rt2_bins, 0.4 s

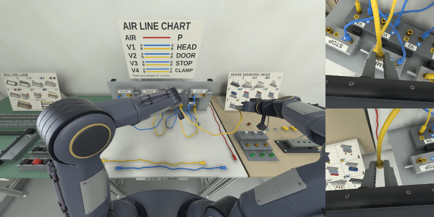R 511 -442 212, 74 10 -67, 1 99 15, 14. L 568 -100 223, 73 -26 -63, 1 93 -37, 14. Base. Camera 56 -3 626, 74 -1 -67, -1 -100 0

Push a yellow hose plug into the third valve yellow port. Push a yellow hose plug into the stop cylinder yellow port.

0 128 127 128 128 128 128 255 127 52 128 110 128 128 255 128 128 128
